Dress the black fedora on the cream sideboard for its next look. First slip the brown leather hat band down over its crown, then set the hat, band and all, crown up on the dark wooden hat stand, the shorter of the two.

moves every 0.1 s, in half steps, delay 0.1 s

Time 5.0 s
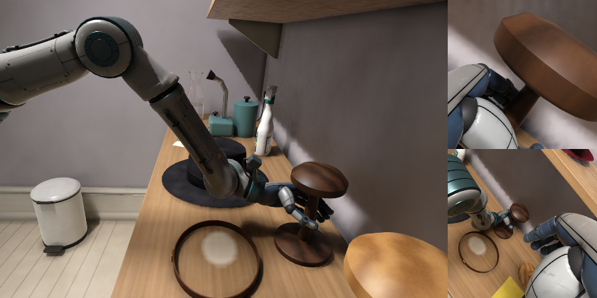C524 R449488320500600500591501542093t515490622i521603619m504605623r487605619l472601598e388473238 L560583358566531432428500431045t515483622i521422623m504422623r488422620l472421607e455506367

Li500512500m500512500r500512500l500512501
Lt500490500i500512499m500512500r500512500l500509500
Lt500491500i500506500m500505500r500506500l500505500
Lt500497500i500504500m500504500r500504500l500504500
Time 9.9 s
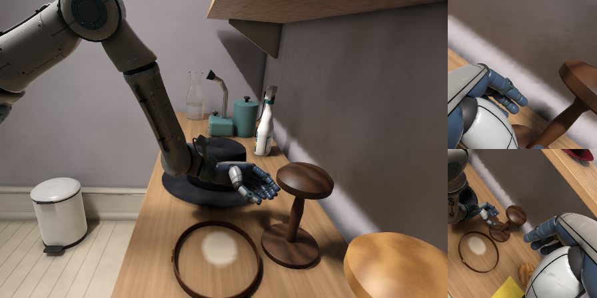C524 R449488320500600500591501542093t515490622i521603619m504605623r487605619l472601598e388473238 L533580373566531432428500431048t515483622i521418623m504422623r487422620l472420607e447493374

Li500497500m501518493r501518494l502517499
Lm501518492r502518493l505516497
Li500498500m501517490r502517492l506515496
Li500498500m501516489r502516490l505513495
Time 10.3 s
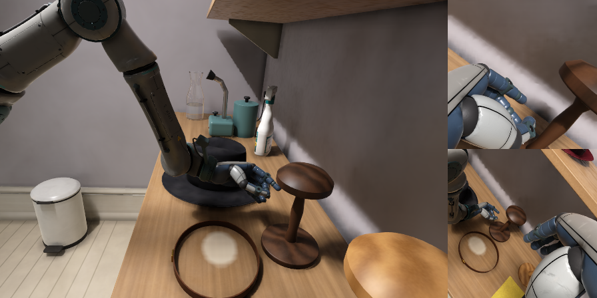C524 R449488320500600500591501542093t515490622i521603619m504605623r487605619l472601598e388473238 L533580373566531432428500431008t519452619i521414623m504445617r488446614l474444607e447493374

Li500497500m501515488r502515489l504510495
Lm500513487r502514488l503507496
Lm500512486r502512487l503505496
Lm500510486r502510487l503504496
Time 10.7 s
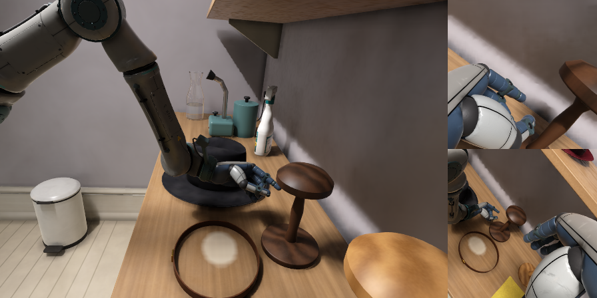C524 R449488320500600500591501542093t515490622i521603619m504605623r487605619l472601598e388473238 L533580373566531432428500431000t520452618i521410623m505465602r491468600l479459600e447493374

Lm500507488r501506489l503503496
L499500502m500504491r500503491l502503496
L493498502506506500500m500502492r500501493l502503496
L486496501513514498500m500501492r500501493l502503495
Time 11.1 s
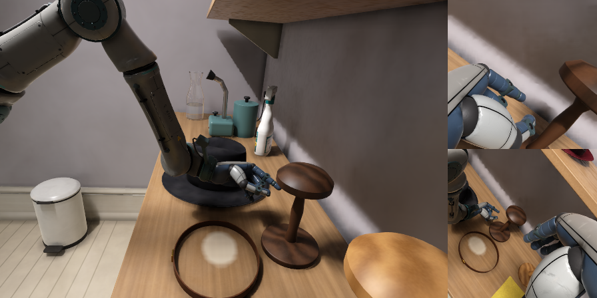C524 R449488320500600500591501542093t515490622i521603619m504605623r487605619l472601598e388473238 L532580373565532431428500431000t520451618i521410623m505472591r492476585l481464595e446492374

L477496502518520497500m500501493r500500493l502503495
L473496504524524497500m501500493r500500494l502503495
L472494502527526496500m501500493r500499494l502503495
L472492502525526498500m500500493r500499494l502503495
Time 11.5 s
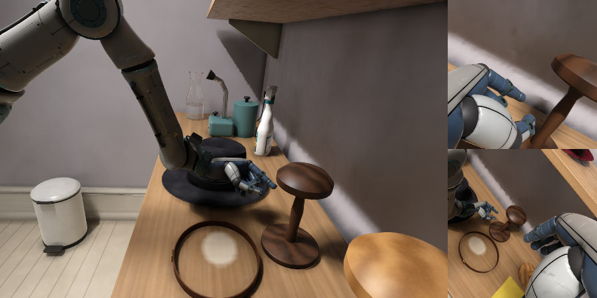C524 R449488320500600500591501542093t515490622i521603619m504605623r487605619l472601598e388473238 L528580373557540428419510442000t520451618i521410623m505472585r492476578l482467590e445491374

L472494502525526498500m500500492r500498494l502502495
L472494502527526496500m500499493r500498495l502502495
L472494502525526495500l501501495
L470494501524526497500l501501495
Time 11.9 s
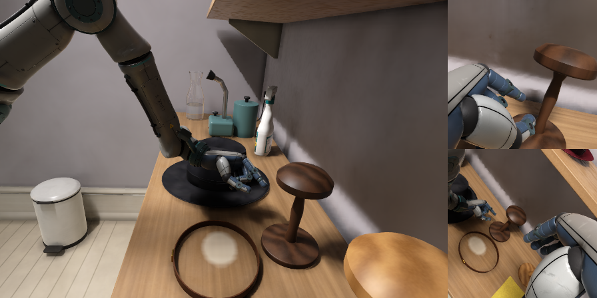C524 R449488320500600500591501542093t515490622i521603619m504605623r487605619l472601598e388473238 L521579373544553427410522462000t520451618i521410623m505471577r492474570l483470584e444489373

L470494501525526498500l501501495
L473494501525526498500l501501495
L473496501525526498500l501501495
L475498502525526498500l501500495
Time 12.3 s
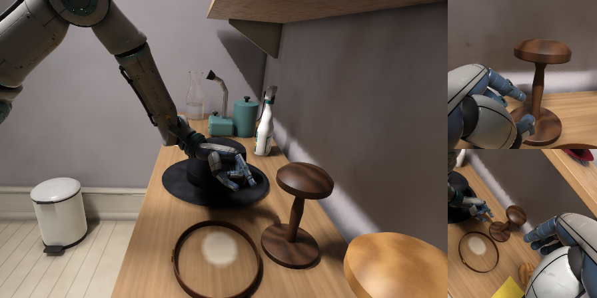C524 R449488320500600500591501542093t515490622i521603619m504605623r487605619l472601598e388473238 L514578374531566432406530486000t520451618i521410623m505471575r492474568l483472579e441486372

L476502503525528495500l501500495
L479506503525526495500l501500495
L482512503525526498500l501500494
L483514504525526498500r499500501l501500494
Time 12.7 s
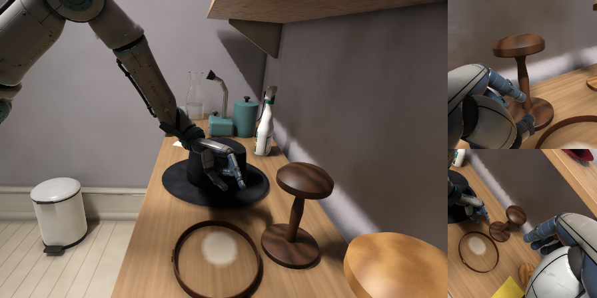C524 R449488320500600500591501542093t515490622i521603619m504605623r487605619l472601598e388473238 L508579375521578441406533511000t520451618i521410623m505471575r492474568l482472574e440484372

L485516506525526498500l501499494
L485516506525526498500l501499495
L485518506527526496500l501499496
L486518504527526496500
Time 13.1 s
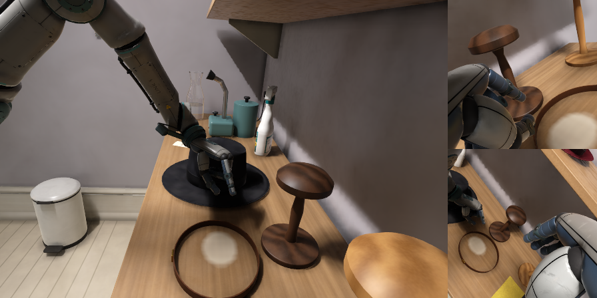C524 R449488320500600500591501542093t515490622i521603619m504605623r487605619l472601598e388473238 L504583377511589456413530539000t520451618i521410623m505471575r492474567l481472567e441485370

L486518504525526498500
L485520506525526498500
L485532506524524497500
L486544504521520497500
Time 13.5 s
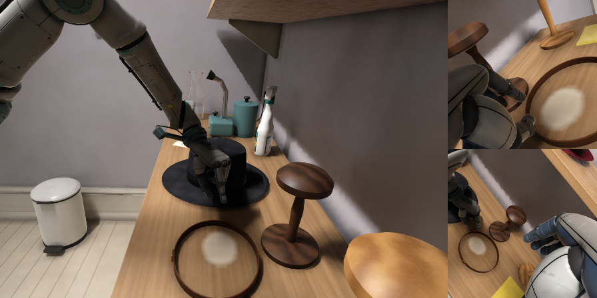C524 R449488320500600500591501542093t515490622i521603619m504605623r487605619l472601598e388473238 L501587378507595471422523558000t520451618i521410623m505471575r492474568l481471565e441485368

L493550502513512498500
L499548502504504501500
L500528500
L500508500500500500500
